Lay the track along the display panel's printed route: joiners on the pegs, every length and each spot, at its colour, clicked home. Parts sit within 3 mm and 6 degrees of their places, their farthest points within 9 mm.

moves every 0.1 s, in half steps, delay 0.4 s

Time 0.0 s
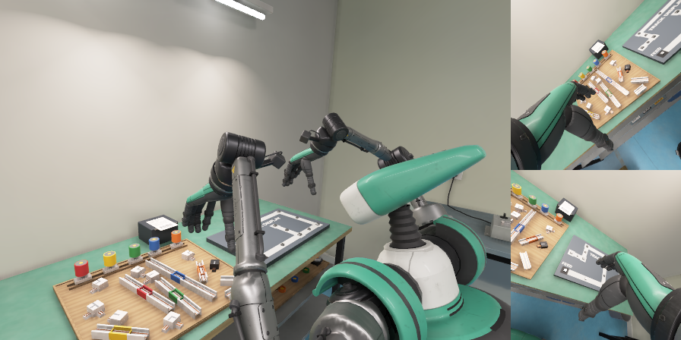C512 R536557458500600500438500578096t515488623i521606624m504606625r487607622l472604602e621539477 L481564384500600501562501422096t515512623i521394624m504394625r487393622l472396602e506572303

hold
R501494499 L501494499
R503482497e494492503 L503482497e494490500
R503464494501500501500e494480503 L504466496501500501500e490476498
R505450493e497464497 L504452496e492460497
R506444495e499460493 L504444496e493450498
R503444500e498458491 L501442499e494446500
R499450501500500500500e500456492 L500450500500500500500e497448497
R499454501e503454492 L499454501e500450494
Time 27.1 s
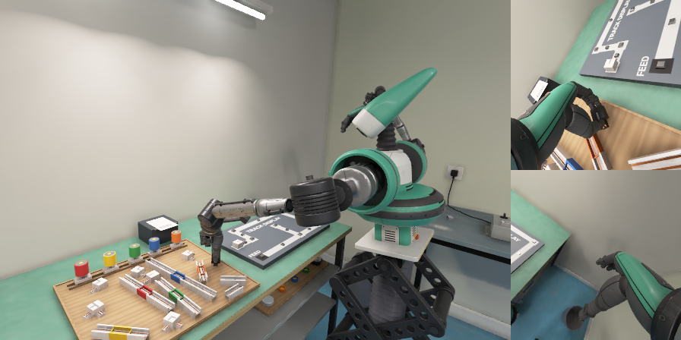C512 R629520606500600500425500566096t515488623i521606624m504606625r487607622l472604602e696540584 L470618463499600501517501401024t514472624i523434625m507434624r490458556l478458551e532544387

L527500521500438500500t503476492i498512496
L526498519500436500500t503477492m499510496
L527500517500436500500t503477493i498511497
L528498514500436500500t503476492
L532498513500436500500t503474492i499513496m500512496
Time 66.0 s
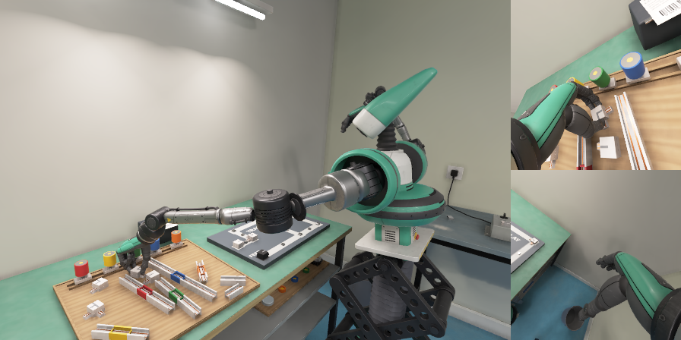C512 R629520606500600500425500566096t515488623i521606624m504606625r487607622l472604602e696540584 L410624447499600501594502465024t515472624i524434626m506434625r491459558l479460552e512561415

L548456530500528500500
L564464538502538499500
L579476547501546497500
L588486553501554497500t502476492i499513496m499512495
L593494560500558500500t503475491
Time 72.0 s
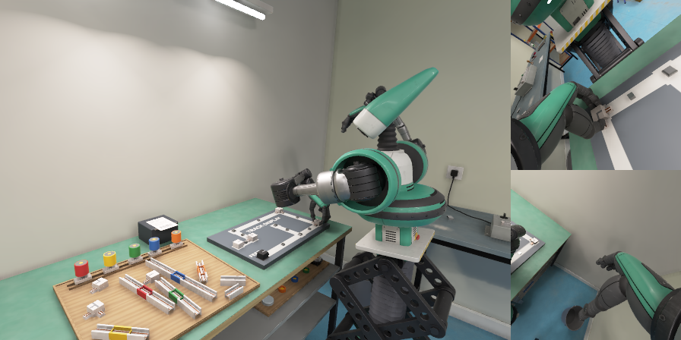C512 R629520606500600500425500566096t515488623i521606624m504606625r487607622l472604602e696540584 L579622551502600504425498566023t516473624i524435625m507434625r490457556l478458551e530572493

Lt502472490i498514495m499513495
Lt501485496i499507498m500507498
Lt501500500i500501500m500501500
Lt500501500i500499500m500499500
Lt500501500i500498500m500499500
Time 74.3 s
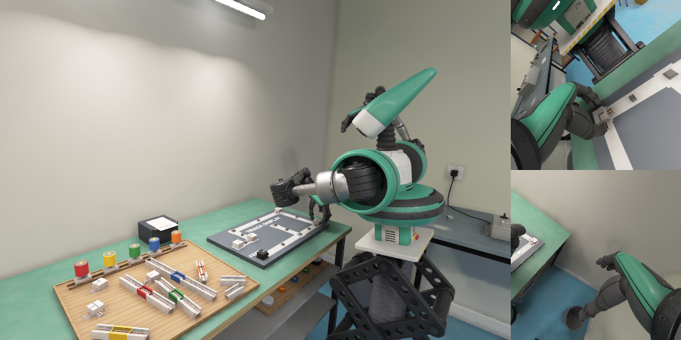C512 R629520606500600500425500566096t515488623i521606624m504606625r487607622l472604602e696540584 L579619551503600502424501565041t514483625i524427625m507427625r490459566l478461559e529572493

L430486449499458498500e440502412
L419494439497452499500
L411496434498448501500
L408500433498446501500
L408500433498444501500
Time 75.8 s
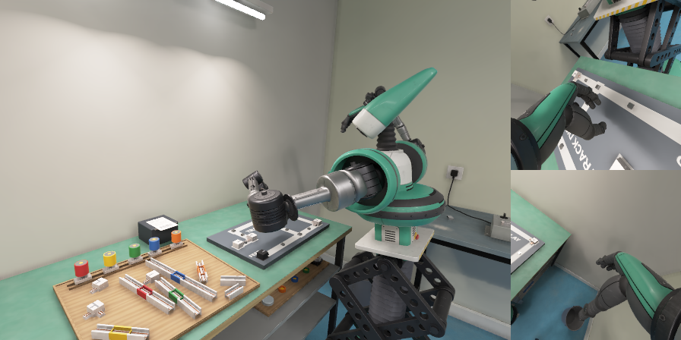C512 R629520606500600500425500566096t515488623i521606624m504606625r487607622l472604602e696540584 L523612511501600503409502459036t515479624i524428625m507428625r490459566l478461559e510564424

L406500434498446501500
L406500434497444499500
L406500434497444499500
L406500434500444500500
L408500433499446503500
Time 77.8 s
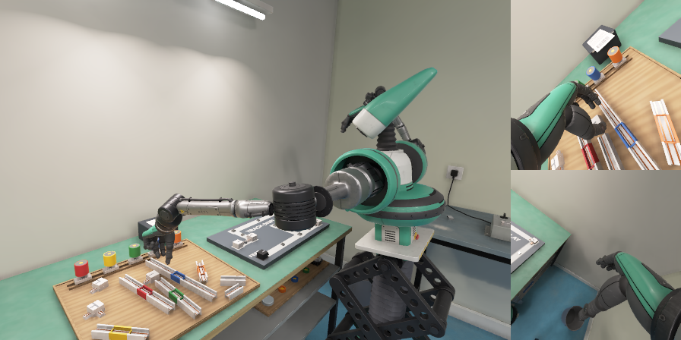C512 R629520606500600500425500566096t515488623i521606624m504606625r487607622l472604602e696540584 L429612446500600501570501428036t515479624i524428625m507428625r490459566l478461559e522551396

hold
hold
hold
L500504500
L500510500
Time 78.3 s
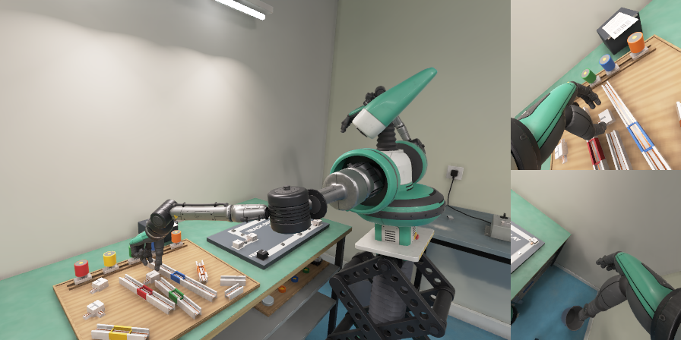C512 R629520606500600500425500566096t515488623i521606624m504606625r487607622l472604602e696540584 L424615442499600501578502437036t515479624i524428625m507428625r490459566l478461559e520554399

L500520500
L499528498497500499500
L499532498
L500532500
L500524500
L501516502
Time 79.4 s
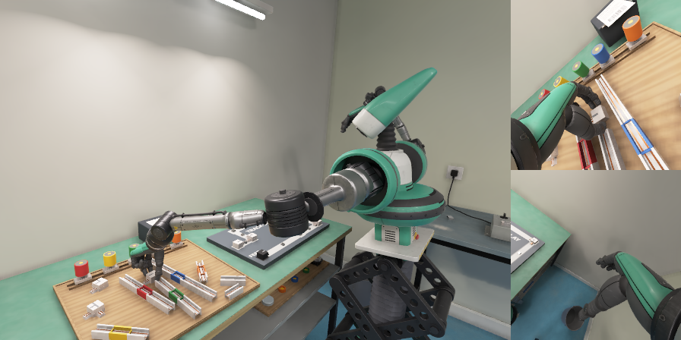C512 R629520606500600500425500566096t515488623i521606624m504606625r487607622l472604602e696540584 L423624442500600500578500437036t515479624i524428625m507428625r490459566l478461559e519557402

Lt500495500i500505500m500505500
Lt500495500i500505500m500505500
Lt501493498i499503499m500503499
Lt502480494i498509497m499509496r500500498l500500498
Lt503468488i498514495m499514494r500500497
Lt503467487i498516495m499515493l501500497
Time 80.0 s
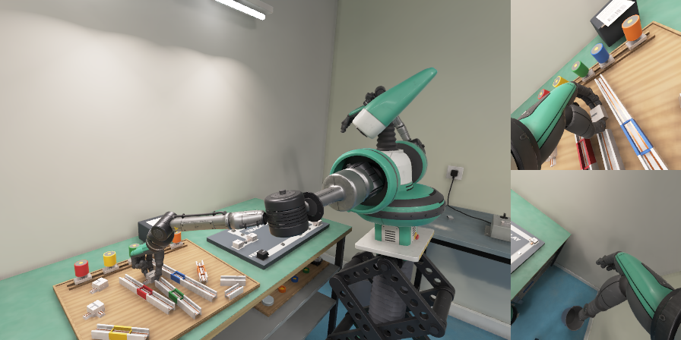C512 R629520606500600500425500566096t515488623i521606624m504606625r487607622l472604602e696540584 L423624442500600500578500437027t515475625i524433626m507433626r490459566l478461559e519557402

Lt503467487i498518495m499517493r500500497
Li498518494r500500497l501499498
Ll500499498
Lt503469488i498515495m500515494r500500497l500500498
Lt503472490i498513496m500513495l500500498
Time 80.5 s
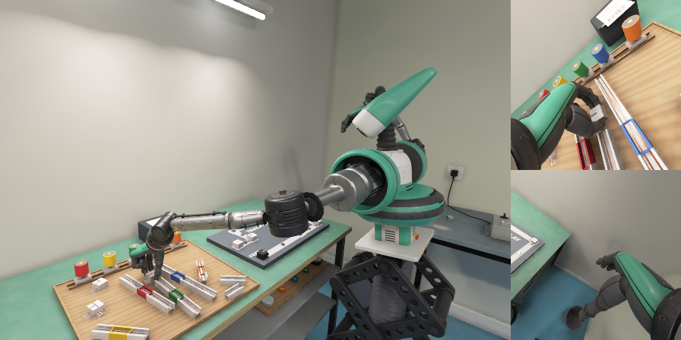C512 R629520606500600500425500566096t515488623i521606624m504606625r487607622l472604602e696540584 L423624442500600500578500437023t515472624i524434625m506434625r490459563l479460557e519557402

Lt503476492i498511497m500511496r500499497l500499498
L500496500t503477493l500499498
L500490500t503479493i498510497m499510496l500499498
L500480500t502480494r499499499
L500470504r499499499
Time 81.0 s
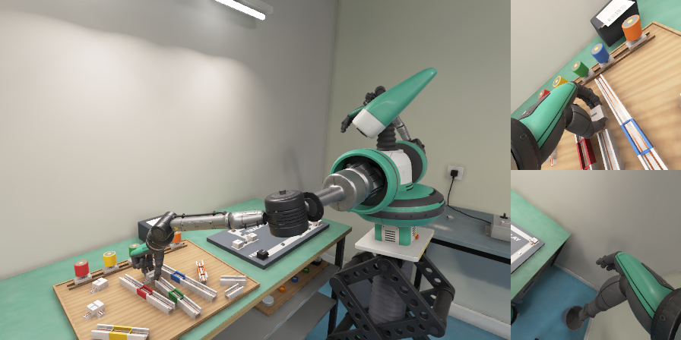C512 R629520606500600500425500566096t515488623i521606624m504606625r487607622l472604602e696540584 L423624442500600500578500437024t514473624i524435625m507434625r490459559l479460553e519557402

L501460517500496500500t502479494
L502452534500490500500t502477493i499511497m499511496r500499499
L505448552500484500500t503476492i498512496m499511495
L508448569500480500500m499512495
L513454586500476500500
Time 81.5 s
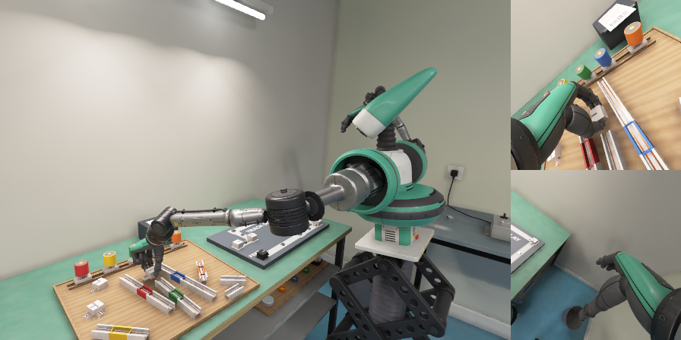C512 R629520606500600500425500566096t515488623i521606624m504606625r487607622l472604602e696540584 L423620443500600500578501437024t515473624i524434625m506434625r490458557l478458551e519556401

L518460601502472499500t503474491i499513496
L526472606502468499500t503472490m500513495
L533482606502468499500i499514496
L540492603499468498500
L544498603499468498500
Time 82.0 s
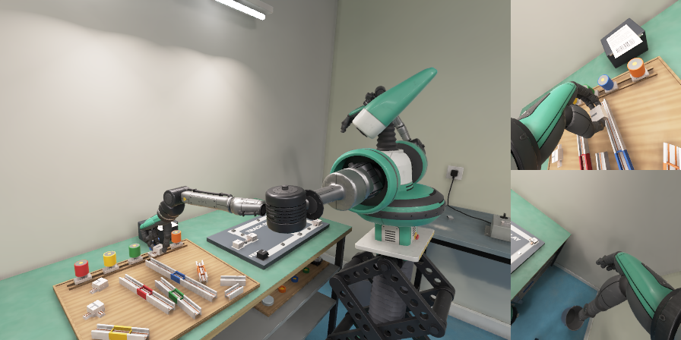C512 R629520606500600500425500566096t515488623i521606624m504606625r487607622l472604602e696540584 L426608459500600500587500451024t515473624i523434625m506435625r490457556l478458551e519554402

L552500600500466500500t502474491i498513496m499513495e476514552
L556500595502466499500
L561498591502468499500t502476492i498512496m499512495
L568500588502468499500m500511495
L574500586500468500500
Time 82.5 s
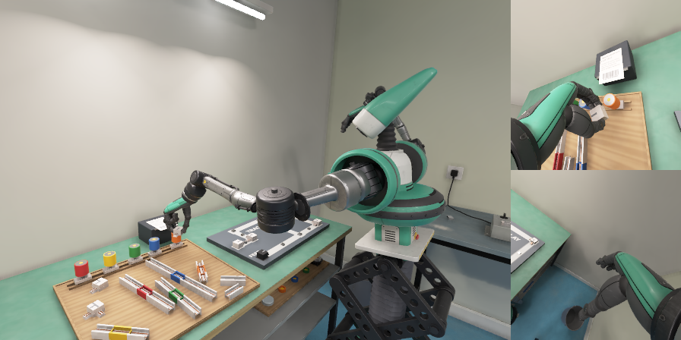C512 R629520606500600500425500566096t515488623i521606624m504606625r487607622l472604602e696540584 L435605485501600501597499476024t515473624i524434625m506434625r490457556l478458551e513558411

L577498582500468500500
L582500578500470500500e490514572
L586500572502470499500t503475491m499512495
L588500567502470499500
L590500563500470500500
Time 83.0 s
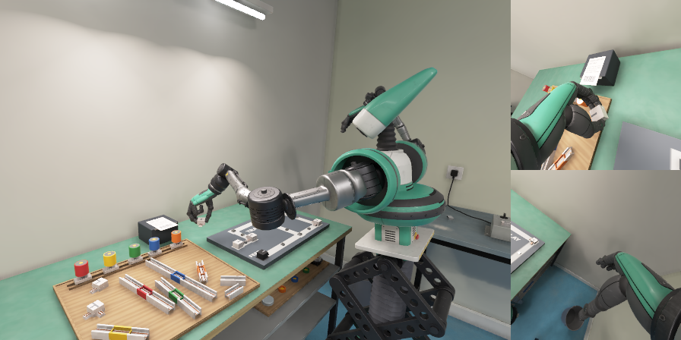C512 R629520606500600500425500566096t515488623i521606624m504606625r487607622l472604602e696540584 L452605508501600502600499505024t515473624i524434625m507434625r490457556l478458551e509563426

L595500559499470498500
L598500556500470500500t503474491i498513496m499513495e505504578
L599500553502470499500e499466572
L599502549502470499500i498514496e496432571
L601506542502470499500m500513495e502422571
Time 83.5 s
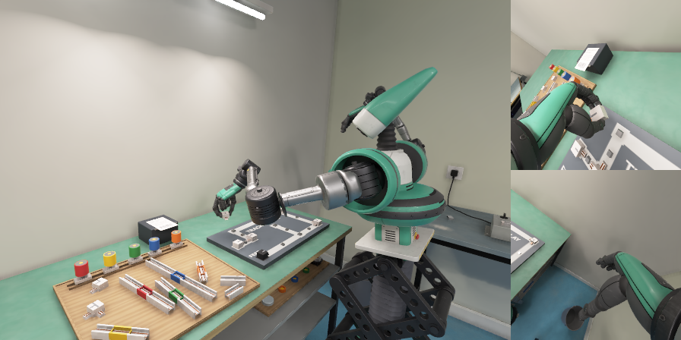C512 R629520606500600500425500566096t515488623i521606624m504606625r487607622l472604602e696540584 L474605525500600504595499531024t515473624i524434625m506434625r490457556l478458551e508567444

L602514534500470500500e512434573
L603524532499470498500e521454574
L601532528501472497500e526474571
L591536524501476497500e527484562
L578538519502478499500e527488554
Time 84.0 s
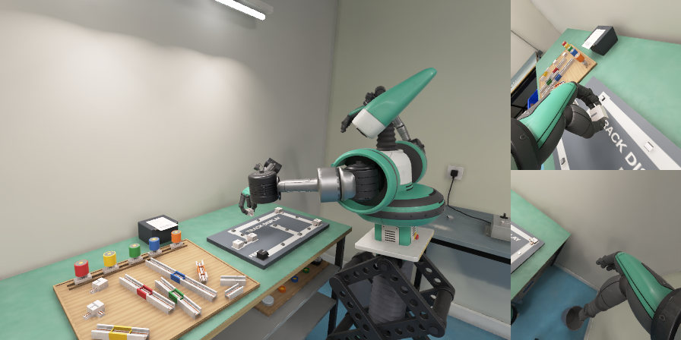C512 R629520606500600500425500566096t515488623i521606624m504606625r487607622l472604602e696540584 L500606537499600505584498555024t515473624i523434625m506434625r490457556l478458551e508559463

L560534513502484499500t502475491i499513496m500512495e523488542
L544526507502488499500e518486531
L525518502e511488519
L512508502499496498500e507488510
L503504501
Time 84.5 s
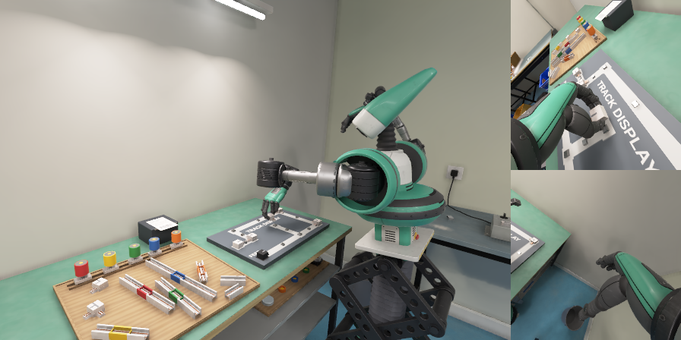C512 R629520606500600500425500566096t515488623i521606624m504606625r487607622l472604602e696540584 L523615544498600505570498572024t515473624i523434625m506434625r490457556l478458551e514552480

hold
hold
hold
L500506500498500501500
L501514502496498502500
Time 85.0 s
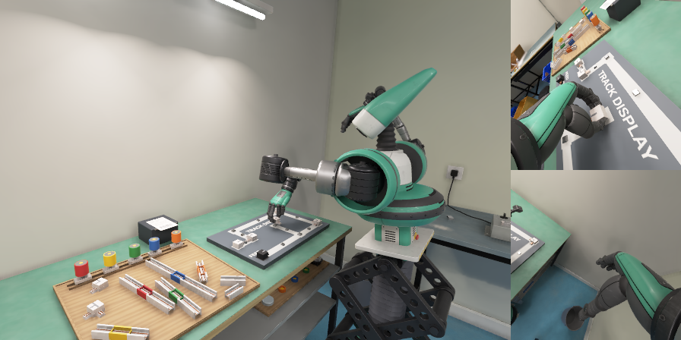C512 R629520606500600500425500566096t515488623i521606624m504606625r487607622l472604602e696540584 L528618544498600505566498575024t515473624i524434625m507434625r490457556l478458551e517549485

L501518502
L500516500
L499514498
L499516498
L500522500
L500530500t503474491
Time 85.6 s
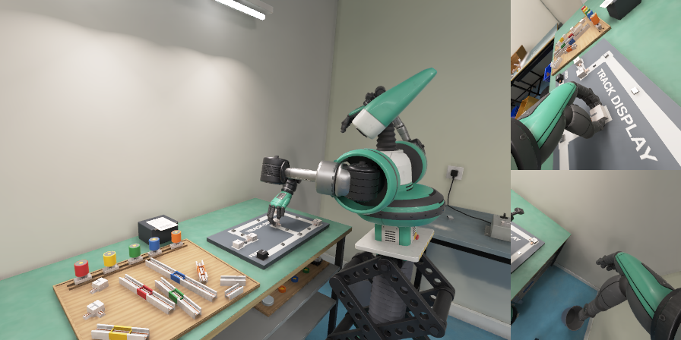C512 R629520606500600500425500566096t515488623i521606624m504606625r487607622l472604602e696540584 L528621545498600503566499575024t515473624i524434625m507434625r490457556l478458551e518550487

L500534500t504472490i498514495m499513495
L500536500
L500536500t504469488i498515495m498515495
L500532500t504467487i497516495m498516495
L499518498i497517495m499516494
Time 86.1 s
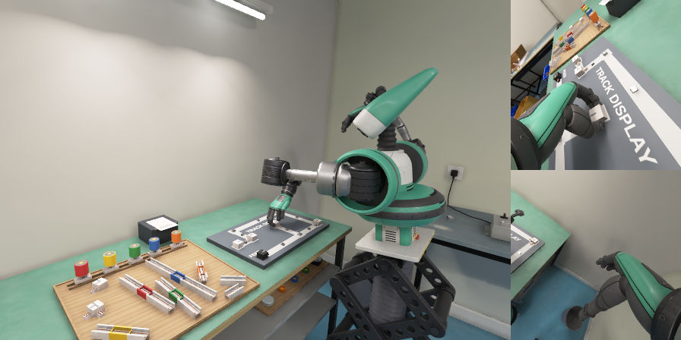C512 R629520606499600500425500566096t515488623i521606624m504606625r487607622l472604602e696540584 L528623544497600503566499575023t514473624i524435625m507434624r490457556l478458551e519552487

L499506498t505467487
L499504498
hold
hold
L500506500t504468488i498516495m499515495
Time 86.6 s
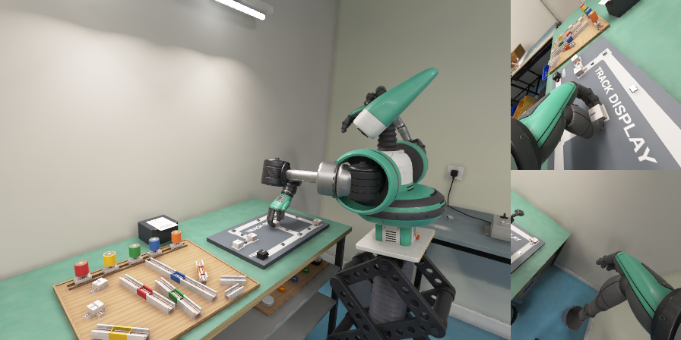C512 R629520606500600500425500566096t515488623i521606624m504606625r487607622l472604602e696540584 L528623545497600504566499575023t514472623i523434625m506434624r490457556l478458551e519552487

hold
Lt502484496i499508498m499508498
Lt501500500i500501500m500500499
Lt500501500i500499500m500499500
Lt500501500i500498500m500499500
Lt500501500i500498500m500498500
Lt500502500i500497500m500497500
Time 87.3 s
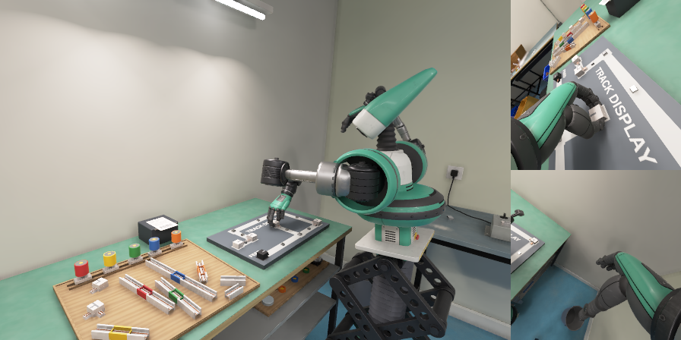C512 R629520606500600500425500566096t515488623i521606624m504606625r487607622l472604602e696540584 L527623545498600503566499575024t514473624i523434625m506434625r490457556l478458551e519552487

Lt501506500i500495500m500494500r500500503l500500502
Lt501507500i500494500r500501504l500501503
Lt501507501i500494500m500496501r500503505l501502506
Li500495500m500497501r500502505
L500502500t501505501r500500504l500500503
L500502500t501500500i501500500m500499500r500500504l500500503
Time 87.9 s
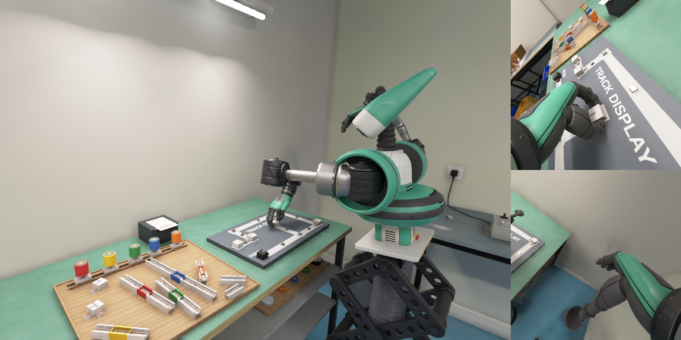C512 R629520606500600500425500566096t515488623i521606624m504606625r487607622l472604602e696540584 L528624545498600503566499575032t514476623i523430625m507429624r490457558l478459552e519553487

L500500500t501493499i500505500m500503500r500500502l500500501
L500498500t501486498i499508499m500506499r500500498l501500498
L500492500t502480496i499510499m499509498
L500488500t499505501i500498501m500498501r500500502l500500501e500488500
L499476498t499508501m500496501r500500502l500501503e499482498
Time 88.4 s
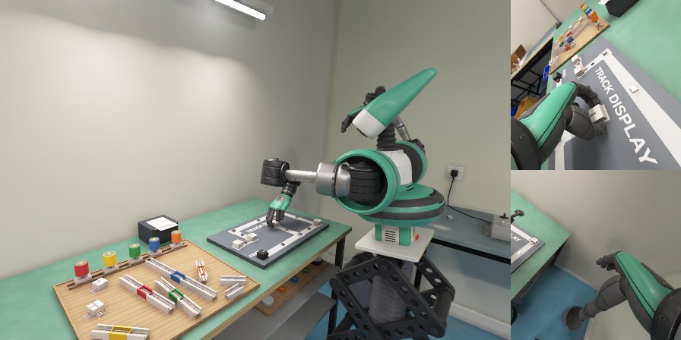C512 R629520606500600500425500566096t515488623i521606624m504606625r487607622l472604602e696540584 L527624545498600503566499575038t515479624i524425625m506427625r490459565l478460558e519552487

L499462498t499510501i501496500m500495501r500500502e497472497
L501452497t500504501i500499500m500498501r500500501e499454498
L500442500e503438501
L499436503t500498500m500501500e506430499
L500446500e509438501
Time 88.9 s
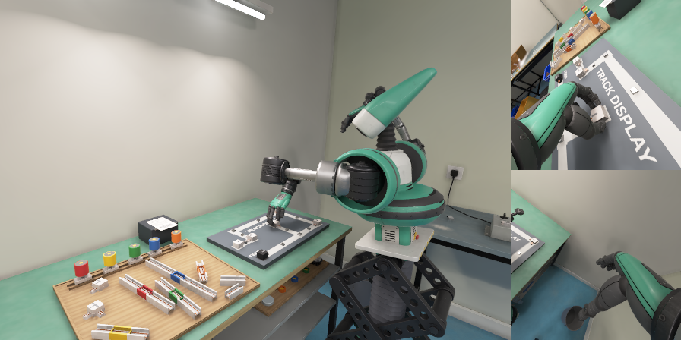C512 R629520606500600500425500566096t515488623i521606624m504606625r487607622l472604602e696540584 L527620545498600503566499575035t515478624i523428626m506428625r490460565l479461559e518551487

L500458500e511446500
L500472500e509464501
L502484499e504482500
Le502492499
hold
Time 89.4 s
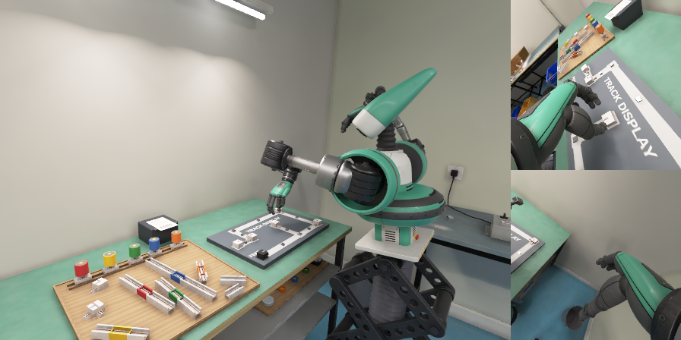C512 R629520606500600500425500566096t515488623i521606624m504606625r487607622l472604602e696540584 L527607545498600503566499575037t515479625i523427626m506427626r490460566l479461559e519537486

hold
hold
B500501500
B500507500
B500520500
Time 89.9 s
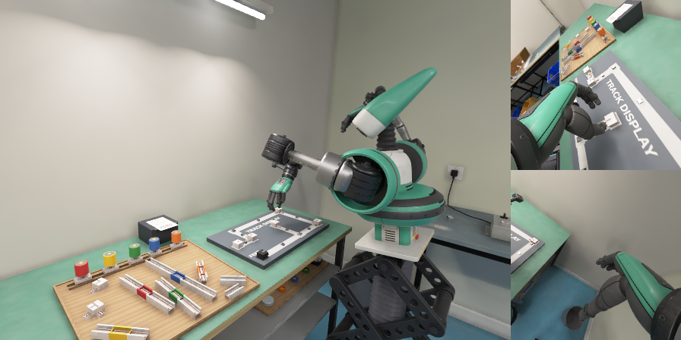C512 R629520606500600500425500566096t515488623i521606624m504606625r487607622l472604602e696540584 L528604545498600503566499575037t515479625i523427626m506427626r490460566l479461559e520531486

L497500497 B500535500
B500548499
B500557499
B500561499
B500560500
B500554500
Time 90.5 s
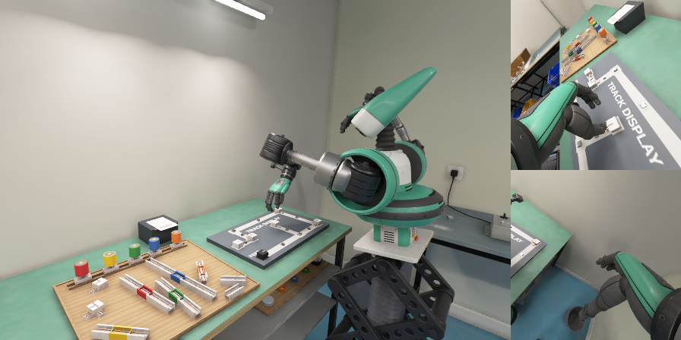C512 R626521603499600499425500566096t515488623i521606624m504606625r487607622l472604602e692540579 L524604541497600502566500575037t515479625i523427626m506427626r490460566l479461559e516531481

B500545500
B500533499
B500519500
hold
hold
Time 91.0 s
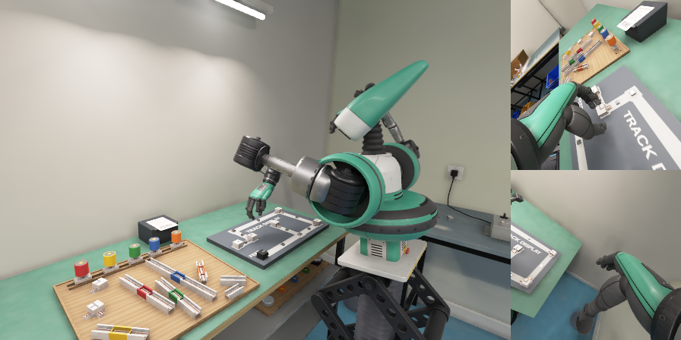C512 R604520579500600500425500567096t515488623i521606624m504606625r487607622l472604602e672540557 L503604517498600503566499575037t515479625i523427626m506427626r490460566l479461559e496531460

hold
hold
hold
hold
hold
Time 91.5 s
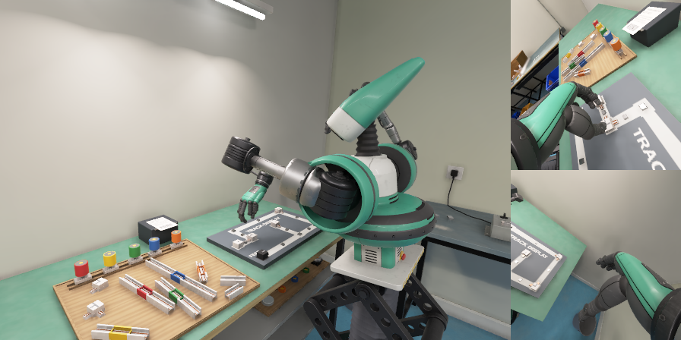C512 R599520572500600500425500567096t515488623i521606624m504606625r487607622l472604602e666540550 L497604511498600503566499575037t515479625i523427626m506427626r490460566l479461559e490531453

hold
hold
hold
L493500494t500502500i500498500m500498500
L485500487t500503500i500497500m500497500
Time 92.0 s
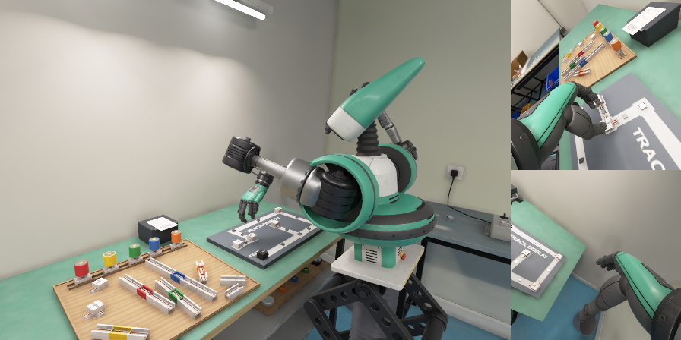C512 R599520572500600500425500567096t515488623i521606624m504606625r487607622l472604602e666540550 L497604511498600503566499575037t515479625i523427626m506427626r490460566l479461559e490531453

L471500478500498500500i500497500m500497500e488486477
L458498468500496500500e488476472
L442498456500494500500e479478457
L428496444499494498500e473484442
L418502435499494498500e468492431
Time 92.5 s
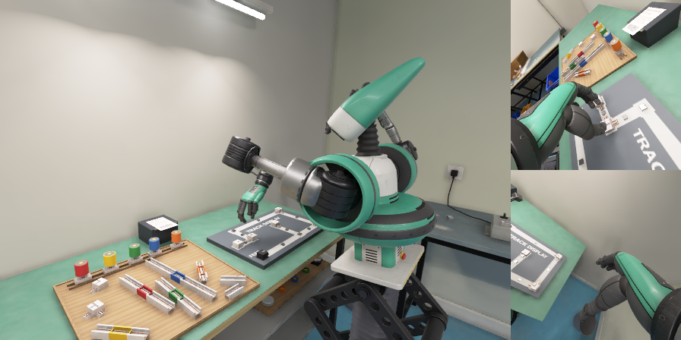C512 R599520573500600500425500567096t515488623i521606624m504606625r487607622l472604602e666540550 L496604510498600503566499575040t515481625i523426626m506426626r490460566l479461559e489531452

L412498433500494500500e471492428
L411502430500494500500e474498431
L409500431497494499500
L410500432497492499500
L411498432500492500500
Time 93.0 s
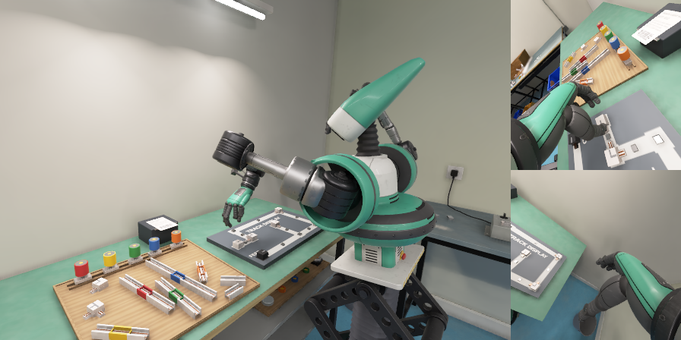C512 R599520573500600500425500567096t515488623i521606624m504606625r487607622l472604602e666540550 L481604499498600503563499578043t515482625i523424626m506424626r490460566l479461559e484527440

L411498432500492500500
L411500430498494501500
L411500432498494501500
L410500432500494500500
L410500432500492500500
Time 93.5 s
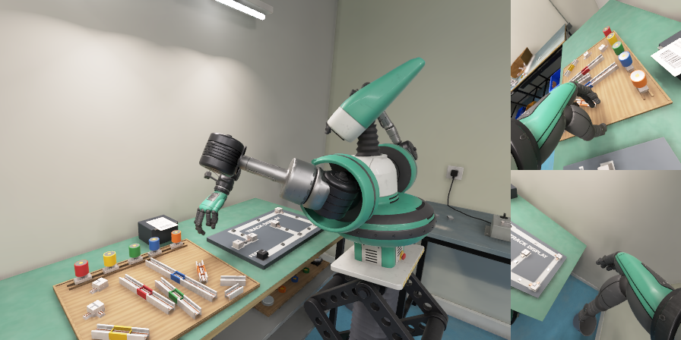C512 R599520573500600500425500567096t515488623i521606624m504606625r487607622l472604602e666540550 L458604482499600502558499581043t515482625i523424626m506424626r490460566l479461559e478527422

L411500430498492501500e499508468
L411498432498494501500e497512473
L410498432500494500500
L411506432500494500500e495532483
L410512432501492502500
